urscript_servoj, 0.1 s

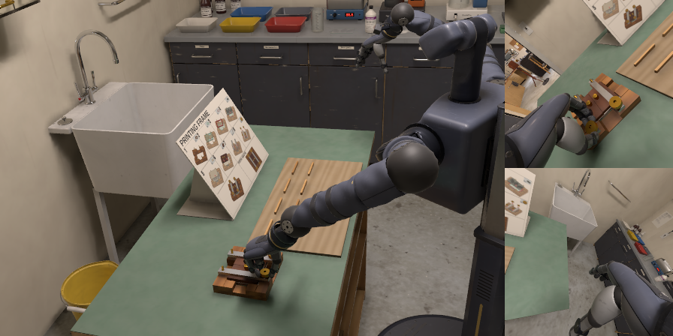R joints 97 53 -62 107 -106 97 -132, 538 -247 293, 0 0 -100, 100 0 0, 96, tips 15 -12 123, 21 106 124, 4 106 125, -13 107 122, -28 104 102. L joints 51 138 -91 126 88 -15 14, 225 565 56, 0 0 -100, -94 -34 0, 17, tips 16 -30 124, 23 -62 125, 6 -62 125, -10 -41 58, -21 -40 52. Torso joints 655. Base. Camera -607 1228 966, 68 -54 -50, -65 -75 -8
servoj([1.6854, 0.9312, -1.0868, 1.8702, -1.8534, 1.7005, -2.2972]) # right
rq_move(0) # right
set_thumb([0.015, -0.012, 0.123]) # right
set_index([0.021, 0.106, 0.124]) # right
set_middle([0.004, 0.106, 0.125]) # right
set_ring([-0.013, 0.107, 0.122]) # right
set_little([-0.028, 0.104, 0.102]) # right
servoj([0.8948, 2.4066, -1.5813, 2.2002, 1.5420, -0.2615, 0.2434]) # left
rq_move(211) # left
set_thumb([0.016, -0.030, 0.124]) # left
set_index([0.023, -0.062, 0.125]) # left
set_middle([0.006, -0.062, 0.125]) # left
set_ring([-0.010, -0.041, 0.058]) # left
set_little([-0.021, -0.040, 0.052]) # left
set_torso([0.655])
set_base([0.000, 0.000, 0.0000])

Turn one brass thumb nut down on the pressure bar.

servoj([1.6870, 0.9304, -1.0862, 1.8730, -1.8526, 1.7028, -2.2943]) # right
servoj([1.0569, 2.3997, -1.6252, 2.1383, 1.8660, -0.3909, -0.2508]) # left
rq_move(251) # left
set_thumb([0.016, -0.045, 0.120]) # left
set_index([0.022, -0.052, 0.123]) # left
set_middle([0.006, -0.055, 0.122]) # left
set_ring([-0.010, -0.042, 0.056]) # left
set_little([-0.021, -0.041, 0.051]) # left
set_base([0.000, 0.000, 0.0001])
